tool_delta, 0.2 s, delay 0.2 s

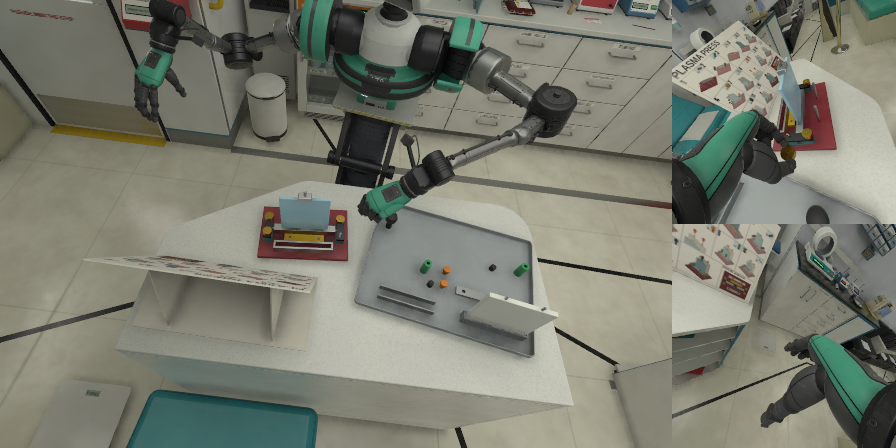R -406 646 794, 0 100 1, -45 1 -89, 96, tips 15 -12 123, 21 106 124, 4 106 125, -13 107 122, -28 104 102. L 146 744 542, -14 97 18, 91 5 41, 10, tips 15 -29 124, 16 -63 126, 6 -44 63, -10 -42 56, -22 -42 51. Base. Camera 868, 7 83 55, 100 -8 0

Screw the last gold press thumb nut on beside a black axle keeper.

R500500501500500500500t500500500 L492431528503497480490t502488497i501511496m500500500r500499500l500500500 B500500500
